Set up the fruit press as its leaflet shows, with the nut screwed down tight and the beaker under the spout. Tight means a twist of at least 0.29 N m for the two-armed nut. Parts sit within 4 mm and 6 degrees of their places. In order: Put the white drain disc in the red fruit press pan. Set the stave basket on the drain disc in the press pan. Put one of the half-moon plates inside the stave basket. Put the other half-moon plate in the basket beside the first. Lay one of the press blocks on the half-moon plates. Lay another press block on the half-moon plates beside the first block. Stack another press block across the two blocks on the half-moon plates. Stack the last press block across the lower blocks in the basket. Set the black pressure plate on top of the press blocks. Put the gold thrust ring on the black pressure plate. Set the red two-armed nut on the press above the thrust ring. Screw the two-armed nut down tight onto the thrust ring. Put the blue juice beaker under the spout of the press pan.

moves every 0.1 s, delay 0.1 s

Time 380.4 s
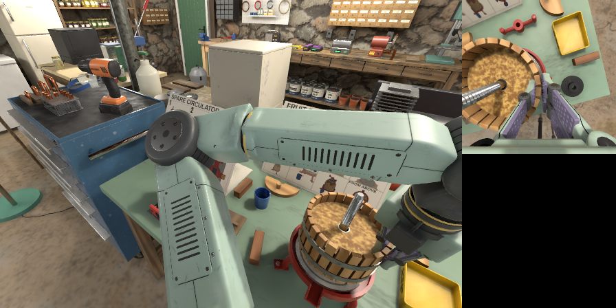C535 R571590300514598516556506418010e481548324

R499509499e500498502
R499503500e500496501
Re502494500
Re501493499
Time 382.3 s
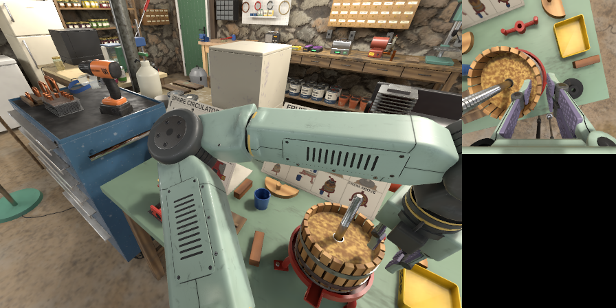C535 R574588302514598516560505420028e482547324

R523495515495481497500e517495502
R523498515495481497506e518503506
R523500515494481497500
R523501515494481497500
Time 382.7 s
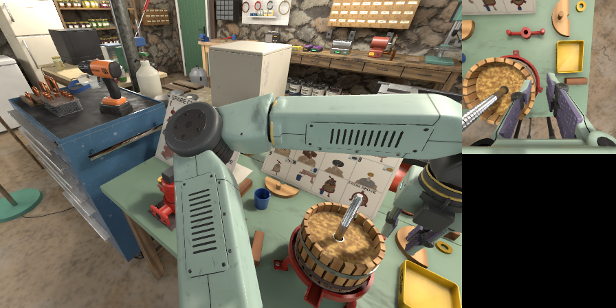C535 R583586308513598512580497439029e489544325

R523501515495481497500e519508507
R522502516495481498500e521514510
R522504515495482498500e520510507
R523504515495481498500
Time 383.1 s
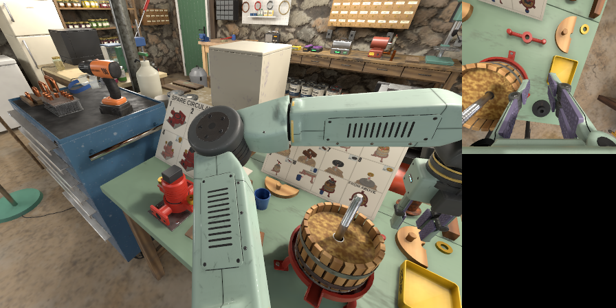C535 R592587314513599507593490464034e497547328

R522505514495481498500
R522506514495481498500
R522508514495481498500
R521509513495482499500
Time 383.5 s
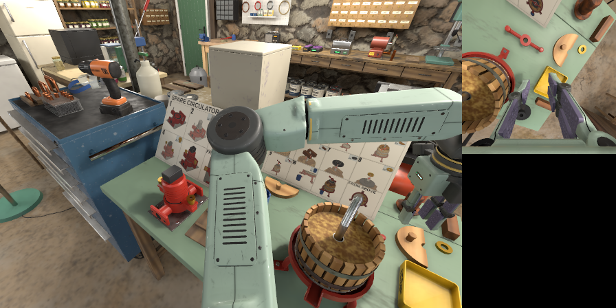C535 R602589320514599504599486492034e505548329

R521511513494482499500
R521512512494482499500
R521513512495481499500
R520514511495481499500
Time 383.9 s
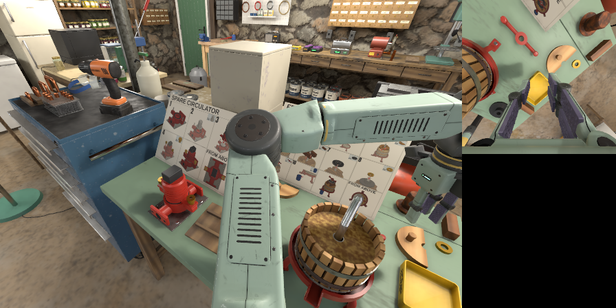C535 R611594326514599499597486519034e512549329

R518516511495481500500
R518518510494482500500
R518519509494481500500
R517519509495481500500
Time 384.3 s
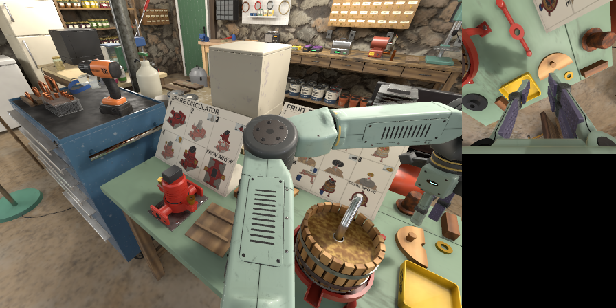C535 R619601330515599494588490546034e519552330

R516519508495481500500
R516520508495481501500
R517520509494481501500
R516519508494483501500
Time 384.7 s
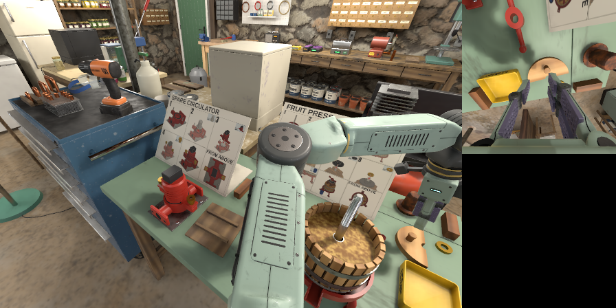C535 R626609334515598491572495569034e526556330

R514518508495484501500
R511513506497487501500
R506507503
hold
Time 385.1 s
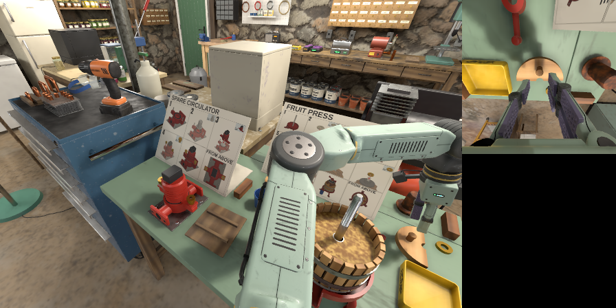C535 R631616336516598487556502583034e532560329

R500499500500500499500
hold
R500507500e498507502
R499522499501501499500
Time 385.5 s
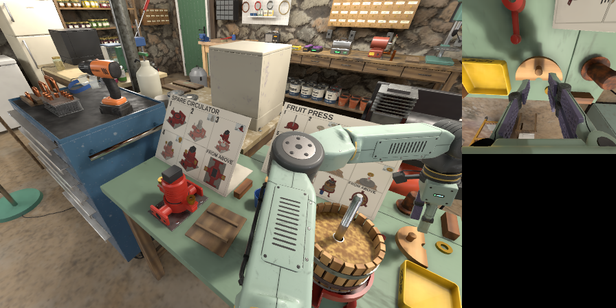C535 R631616337517598487556501583034e532561330

R499530499
R500527499501500499500
R501520499501500499496
R501516499500500500500
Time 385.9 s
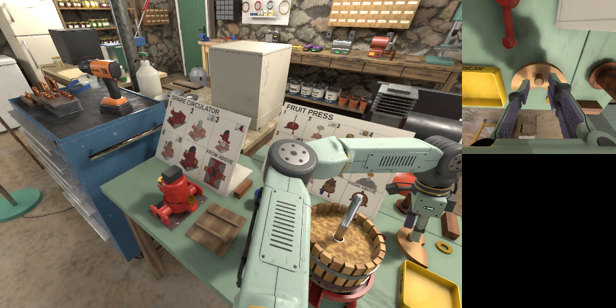C535 R631627336518598488556500583034e531566331

R501511500500500500468
R501505500
hold
hold
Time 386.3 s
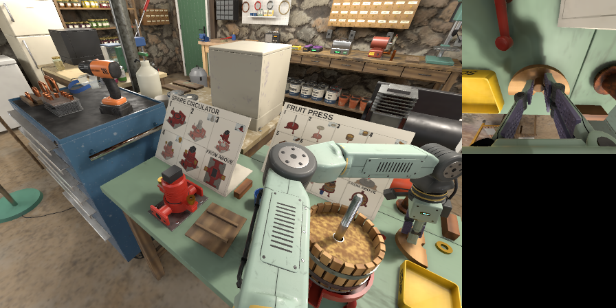C535 R631631336518598488556499583018e531568331

hold
R498484501500505501500
R495468502501510501500
R492459504502514501500
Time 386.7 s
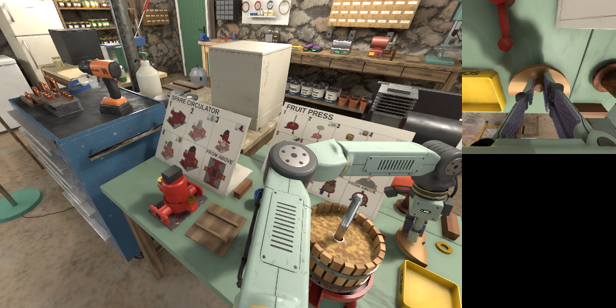C535 R631627336517598488560500580017e531567331

R489461505502517501500
R488462506502519501500
R487462506502520501500
R486462507501520502500
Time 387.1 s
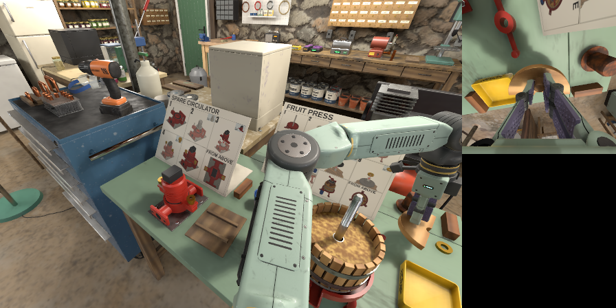C535 R626610338513598487578498563016e530560330

R485462507501520502500
R484464505501519501500
R481464505501519501500
R478466503500519501500
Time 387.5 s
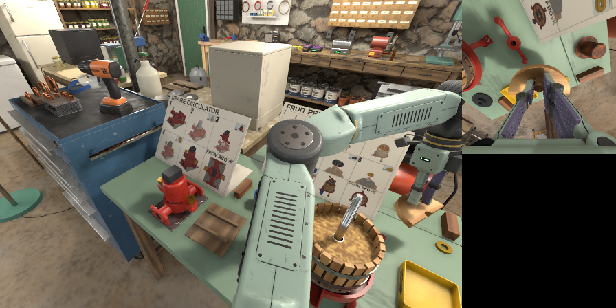C535 R620595341507599486592498538016e530554328

R474470500500520501500
R469476497500520501500
R466481494500519502500
R463486492499519502500
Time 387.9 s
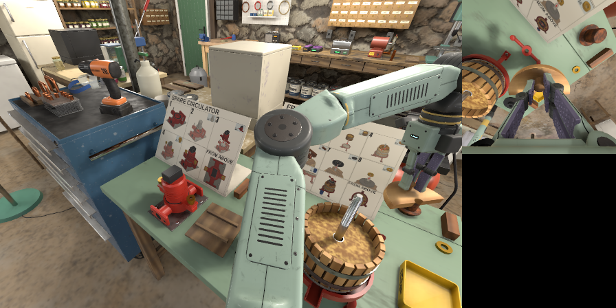C535 R608583341502599485599499510016e524548327

R462491489499520501500
R462497487498519501500e470506505
R462500486498519501500
R462502486497520501500
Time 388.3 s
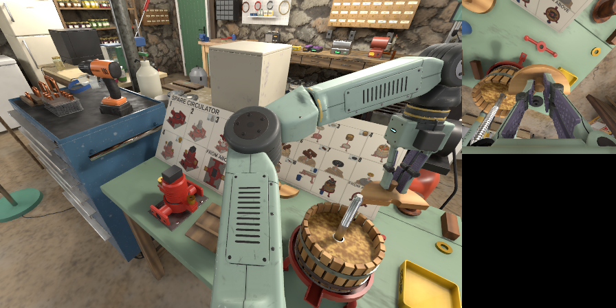C535 R592580336497599485598500482016e512548329

R461502486497520502500e469499498
R462503486497519502500e468494495
R464502486497518501500e469497495
R470502488497515500500e475502497
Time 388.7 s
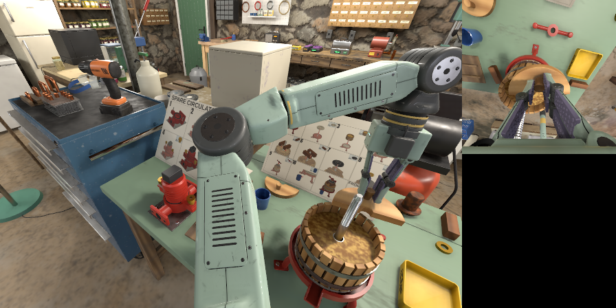C535 R577581330491598483590501455016e498548328

R476502491498512501500e480500496
R487501495499507501500e489498497
R495500498e496498498
Re500500500
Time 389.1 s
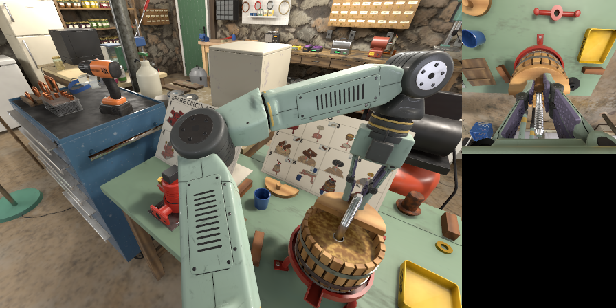C535 R568581327488598483582500443016e490548327

hold
R500501499
R498505495499500500500
R495509492
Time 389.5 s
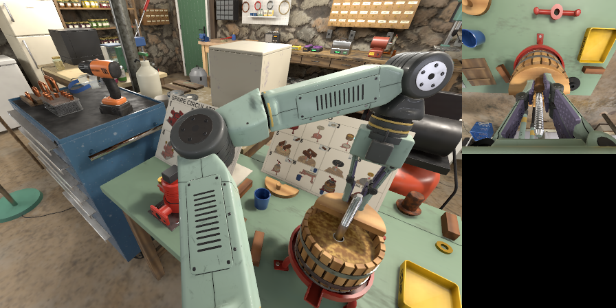C535 R568582326488598483582500443016e490548327

R496512494499500500500
R498512497
R500511500
R501509501
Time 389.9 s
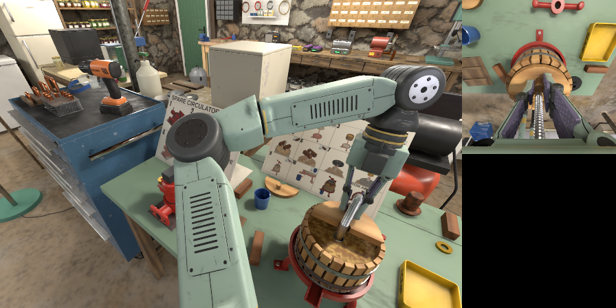C535 R567586324488598482582499443016e487550327

R501508501
R500509500
R500510500
R500510500
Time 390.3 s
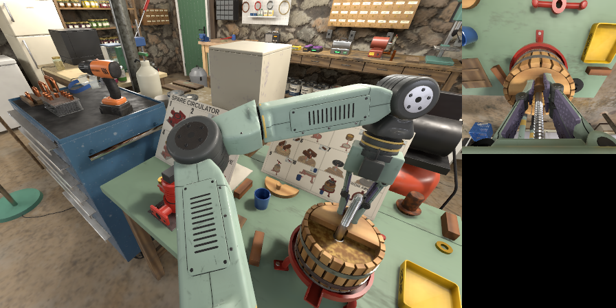C535 R567590325488598482582499443016e487552328

R500506500
hold
hold
R500502500500500500515
hold
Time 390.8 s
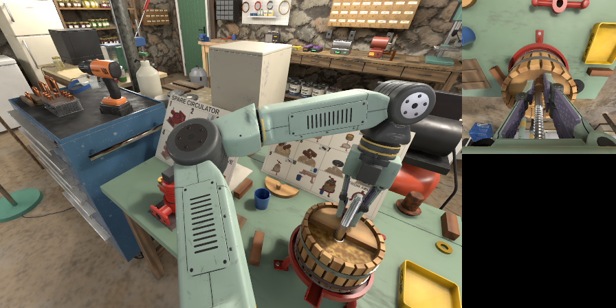C535 R567592325488598482582499443016e487553328

hold
hold
hold
hold
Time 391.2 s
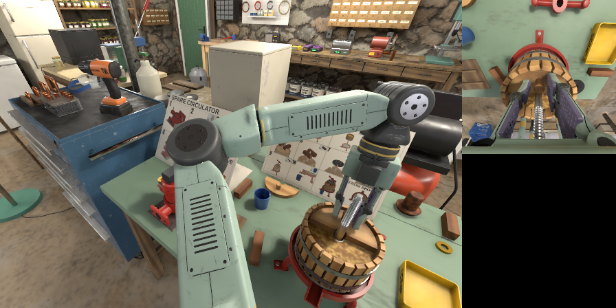C535 R567593325488598482582499443031e487553328

R499491503
R498475507501500499500
R494471518503500498500
R487483535506500496500e487487491
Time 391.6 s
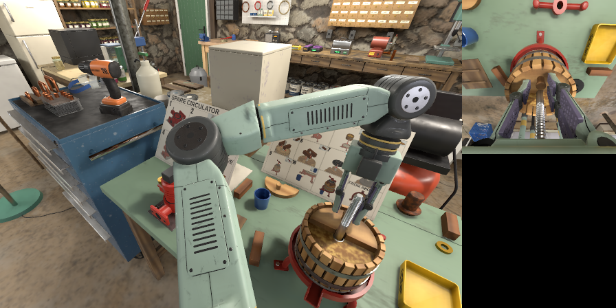C535 R567588326489598482582499443031e487551327

R483501548507500495503e479491490
R482513551508500495500e479501494
R483522550508500495500
R483528548508500495500
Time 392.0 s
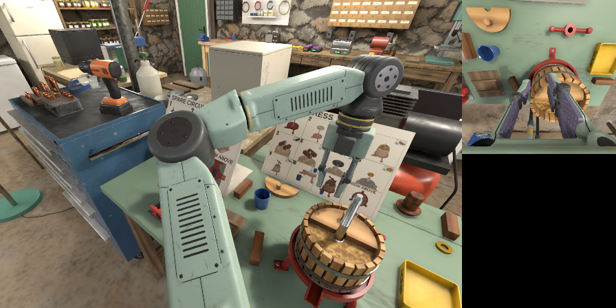C535 R561586343495599491582499443034e480548324

R483531546508500495500
R484532544508500495500
R485533544509500495500
R485534544509500494500
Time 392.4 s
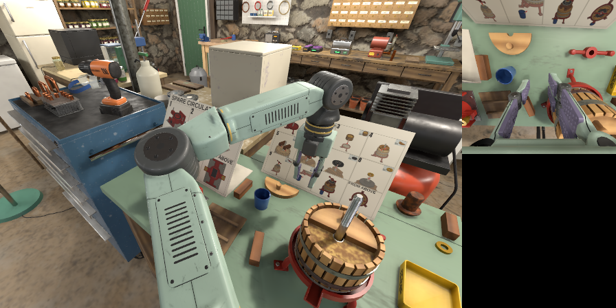C535 R554598362502600501582499443035e473557324

R486531541508500494500
R487528537507500495500
R490523530506500497500
R492518523505500497500
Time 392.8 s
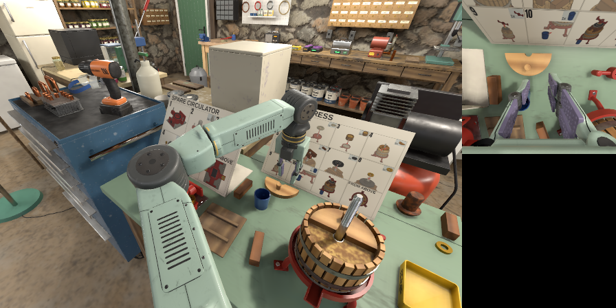C535 R548611379509599512582499443034e467566324

R495512515
R497506507
R500502501501500500500
hold
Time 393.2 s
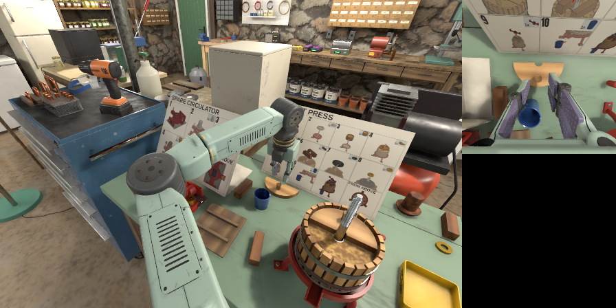C535 R545616386512598516582499443034e466569324

hold
hold
R501514501
R501528502
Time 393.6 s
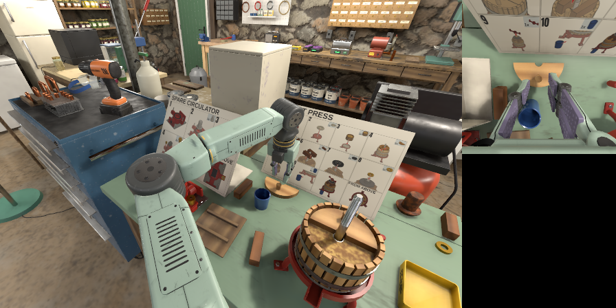C535 R545616386512598516582500443034e465569324

R501531503500501500500
R500525502501501500496
R500517501
R500513500500500500466
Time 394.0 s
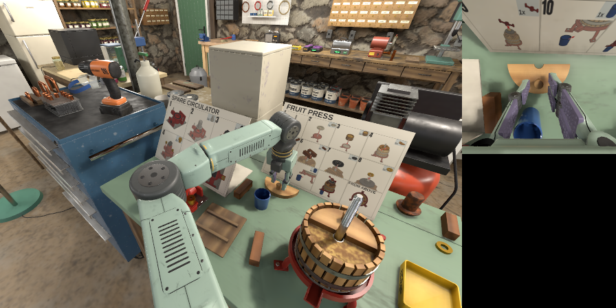C535 R546627387512598517581500442034e465575324

R501508500
R501504500
R500501500
hold
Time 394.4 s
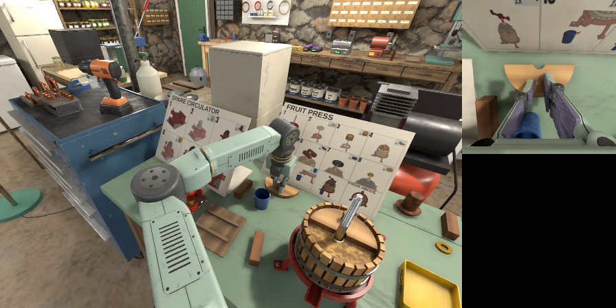C535 R546631387512598517581500442017e465577324

hold
R499484495
R499466489
R498454479
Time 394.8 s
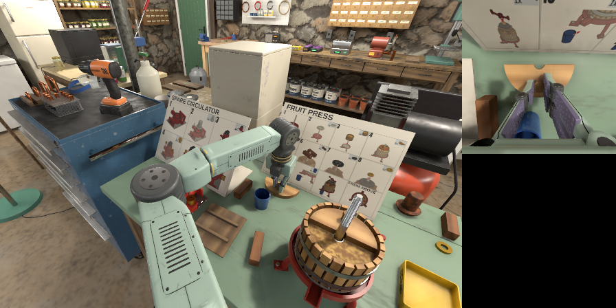C535 R545629386512598517581500442016e465575324

R496454470
R496456464
R496457462e487480487
R496458462e488482487
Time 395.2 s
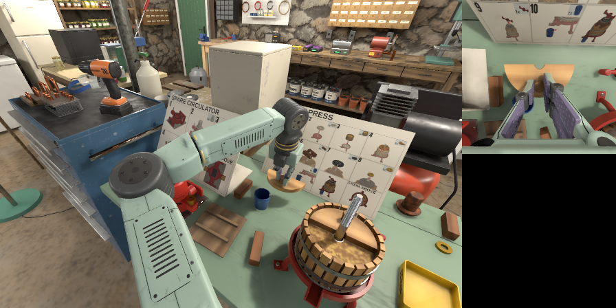C535 R544610375512598518581500442016e460566320

R495458461
R493460459
R491463456
R487468454
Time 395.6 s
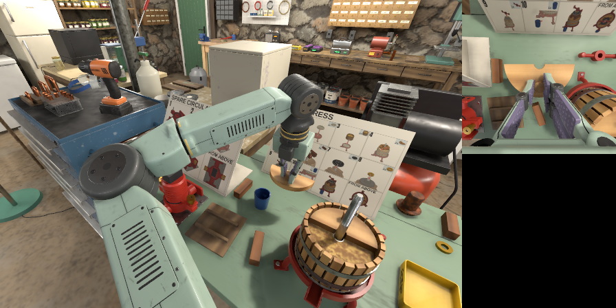C535 R542593359512598517581500442016e455557314

R484474451
R481481450
R481488449
R487493447
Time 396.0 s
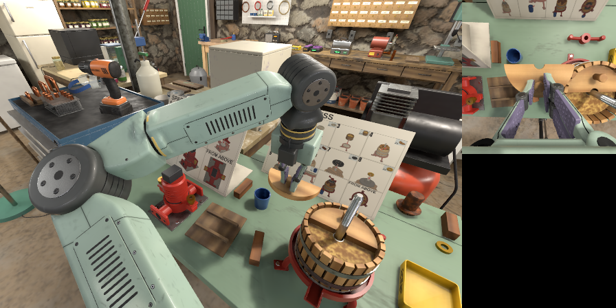C535 R536582339512598518581501442016e447552304

R497496446
R515499452499500500500
R531501458
R539503468e528477517
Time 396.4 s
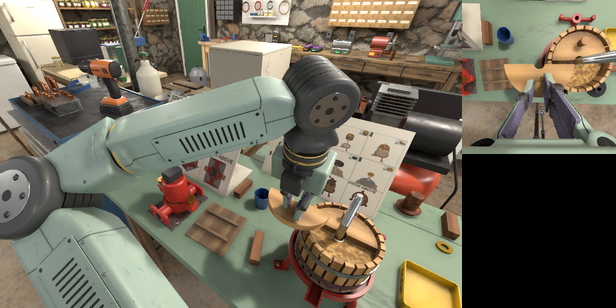C535 R535580318512598518581501442016e442548297

R538503476e532485524
R531503483e530497527
R524502487e524498520
R513501493
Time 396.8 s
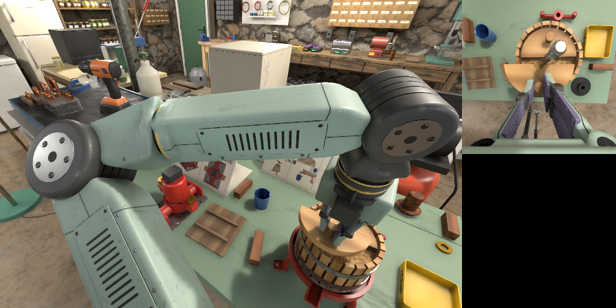C535 R550581307511598517581501442016e455541306

hold
hold
hold
R504504505
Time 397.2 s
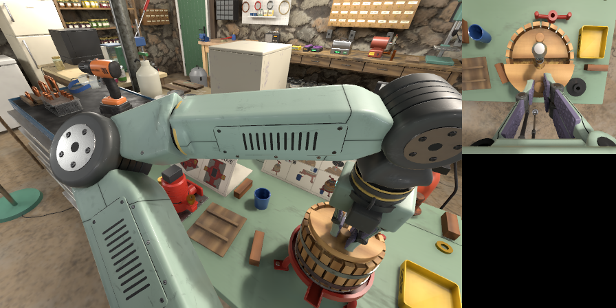C535 R553581305512598517581500442016e458541308

R508508509e507510513
R506512508e508516516
R502512503e504516512
R499510499
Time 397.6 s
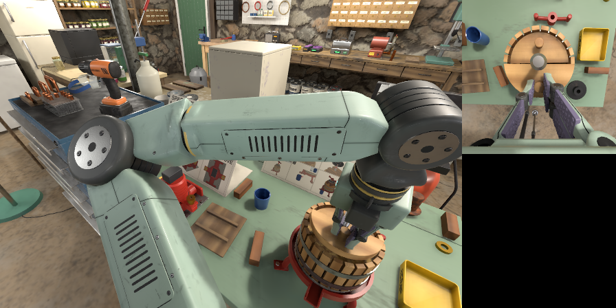C535 R555584307512598516581500442016e460544312

R499508498
R500509500
R500510500
R500510500
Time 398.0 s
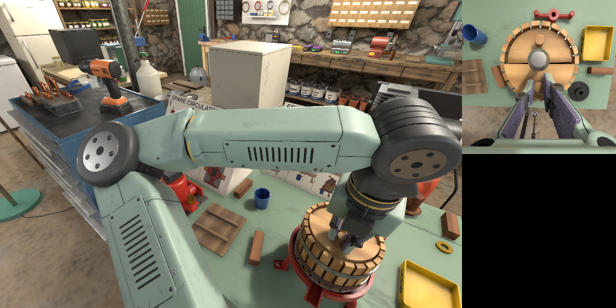C535 R555589307512598517581500442016e460547313

R500510500
R500506501
R500502500
hold
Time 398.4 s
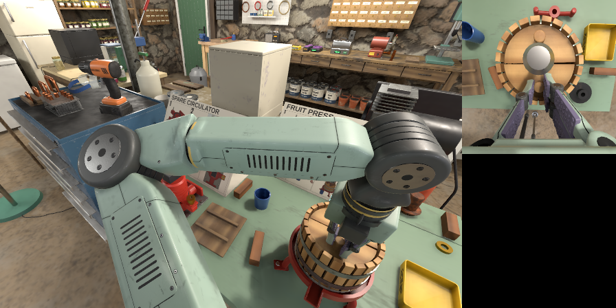C535 R555592307512598517581500442016e460548314

hold
R500501500500501500515
hold
hold
hold
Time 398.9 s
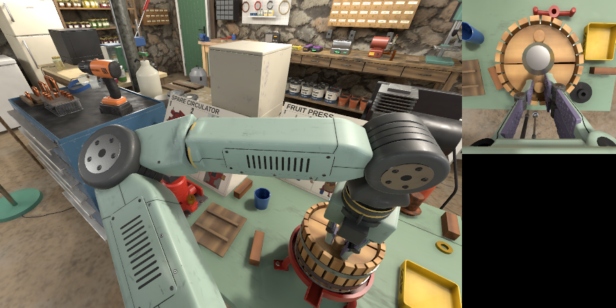C535 R555592307512598517581500441024e460549314

hold
hold
R498492501500499500500
R494477501499497500500
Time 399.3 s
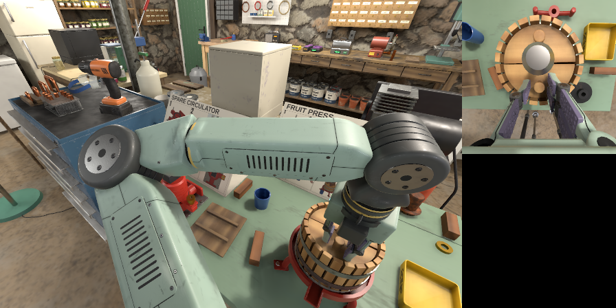C535 R555592307512598517581500441031e460549314

R482472503499492501500
R467480505499486502500
R457492508500483502540
R453498511500481503540e466508473
